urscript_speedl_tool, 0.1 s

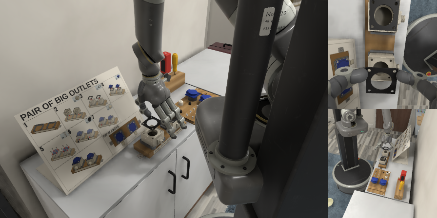R -36 545 698, 5 100 6, 78 0 -63, 49, tips 0 -37 159, 30 108 170, 0 35 161, -30 106 170. Base. Camera 674, 0 58 81, 100 1 0

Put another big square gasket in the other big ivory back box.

speedl(in_tool([-0.004, 0.001, 0.008, 0.00, 0.00, 0.00]), a=5)
rq_move(198)
set_thumb([0.000, 0.000, 0.000])
set_index([0.000, 0.000, 0.000])
set_middle([0.000, 0.000, 0.000])
set_ring([0.000, 0.000, 0.000])
set_base([0.000, 0.000, 0.00])
